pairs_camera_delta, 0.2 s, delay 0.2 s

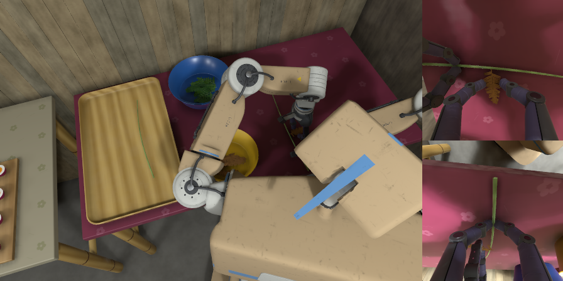R 313 38 1023, -9 9 99, -94 31 -11, 0, tips 0 -7 146, 0 9 146. L 312 -35 1046, 11 48 87, -40 -78 48, 22, tips 0 20 146, 0 -19 146. Base. Camera 949, -6 -48 -88

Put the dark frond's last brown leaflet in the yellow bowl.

R: position x=+0 y=+0 z=+0 rotation rx=+0.0 ry=+0.1 rz=+0.0 thumb thumb_x=+0 thumb_y=+6 thumb_z=-3 index index_x=+0 index_y=-10 index_z=-4 | L: position x=-62 y=-2 z=-52 rotation rx=-3.1 ry=-1.2 rz=+0.9 grip=-15 thumb thumb_x=+0 thumb_y=-6 thumb_z=-2 index index_x=+0 index_y=+11 index_z=-4 | base forward=+0 left=+0 turn_left=+0.0
